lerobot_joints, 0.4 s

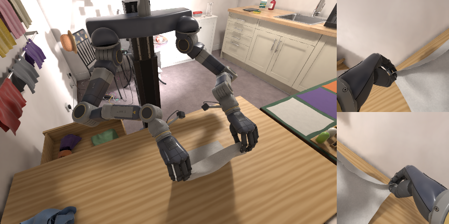R joints 33 61 -76 88 12 -54 53, 663 -95 936, 46 6 -88, 88 11 47, 0, tips 15 43 123, 21 55 126, 4 53 124, -12 49 121, -28 51 109. L joints 41 57 -74 91 13 -53 47, 658 151 935, 47 -4 -88, -88 7 -47, 0, tips 16 -43 121, 21 -57 124, 4 -59 124, -13 -56 122, -27 -58 110. Torso joints 531. Base. Camera 879 -232 1449, -69 27 -67, 39 92 -3
{"right_j1.pos": 32.9, "right_j2.pos": 60.8, "right_j3.pos": -76.4, "right_j4.pos": 88.2, "right_j5.pos": 12.1, "right_j6.pos": -54.1, "right_j7.pos": 53.3, "right_grip.pos": 0, "right_thumb_x.pos": 15.0, "right_thumb_y.pos": 42.8, "right_thumb_z.pos": 123.1, "right_index_x.pos": 20.6, "right_index_y.pos": 55.1, "right_index_z.pos": 125.7, "right_middle_x.pos": 4.0, "right_middle_y.pos": 53.3, "right_middle_z.pos": 124.1, "right_ring_x.pos": -12.4, "right_ring_y.pos": 49.4, "right_ring_z.pos": 121.3, "right_little_x.pos": -27.6, "right_little_y.pos": 51.3, "right_little_z.pos": 109.2, "left_j1.pos": 40.6, "left_j2.pos": 56.9, "left_j3.pos": -74.2, "left_j4.pos": 91.4, "left_j5.pos": 12.8, "left_j6.pos": -53.2, "left_j7.pos": 47.5, "left_grip.pos": 0, "left_thumb_x.pos": 16.2, "left_thumb_y.pos": -43.5, "left_thumb_z.pos": 121.3, "left_index_x.pos": 21.1, "left_index_y.pos": -57.2, "left_index_z.pos": 124.1, "left_middle_x.pos": 4.1, "left_middle_y.pos": -58.8, "left_middle_z.pos": 123.9, "left_ring_x.pos": -12.7, "left_ring_y.pos": -56.2, "left_ring_z.pos": 121.7, "left_little_x.pos": -27.4, "left_little_y.pos": -58.2, "left_little_z.pos": 109.6, "t1.pos": 530.8, "forward.pos": 0.0, "left.pos": 0.0, "turn_left.pos": 0.0}

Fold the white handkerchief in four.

{"right_j1.pos": 28.9, "right_j2.pos": 60.4, "right_j3.pos": -75.7, "right_j4.pos": 78.3, "right_j5.pos": 10.8, "right_j6.pos": -47.1, "right_j7.pos": 53.6, "right_grip.pos": 0, "right_thumb_x.pos": 16.2, "right_thumb_y.pos": 49.8, "right_thumb_z.pos": 120.7, "right_index_x.pos": 20.2, "right_index_y.pos": 48.8, "right_index_z.pos": 123.3, "right_middle_x.pos": 4.1, "right_middle_y.pos": 52.0, "right_middle_z.pos": 123.5, "right_ring_x.pos": -12.4, "right_ring_y.pos": 49.4, "right_ring_z.pos": 121.3, "right_little_x.pos": -27.5, "right_little_y.pos": 51.2, "right_little_z.pos": 109.2, "left_j1.pos": 37.0, "left_j2.pos": 57.4, "left_j3.pos": -74.4, "left_j4.pos": 81.9, "left_j5.pos": 11.8, "left_j6.pos": -46.3, "left_j7.pos": 48.7, "left_grip.pos": 0, "left_thumb_x.pos": 16.3, "left_thumb_y.pos": -45.1, "left_thumb_z.pos": 121.0, "left_index_x.pos": 20.9, "left_index_y.pos": -55.0, "left_index_z.pos": 123.2, "left_middle_x.pos": 4.1, "left_middle_y.pos": -58.7, "left_middle_z.pos": 123.9, "left_ring_x.pos": -12.8, "left_ring_y.pos": -56.2, "left_ring_z.pos": 121.7, "left_little_x.pos": -27.0, "left_little_y.pos": -58.9, "left_little_z.pos": 109.6, "t1.pos": 530.6, "forward.pos": -0.1, "left.pos": 0.0, "turn_left.pos": 0.0}
